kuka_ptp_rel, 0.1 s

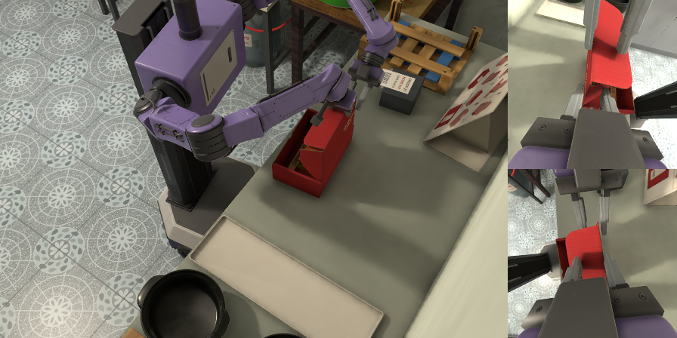R joints 121 25 72 90 -28 -77 -11, 505 21 241, 1 42 -91, 100 -3 0, 42. L joints 113 49 63 94 -7 -67 -58, 519 92 189, -9 -78 -62, -99 11 0, 34. Torso joints 686. Base. Camera 778 -924 1387, -29 48 -83, 89 45 -6

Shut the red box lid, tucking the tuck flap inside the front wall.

R: GRIP(41.9)
L: PTP_REL {A1 0.09, A2 0.49, A3 -0.09, A4 0.24, A5 0.06, A6 -0.26, A7 -0.18}
L: GRIP(41.7)
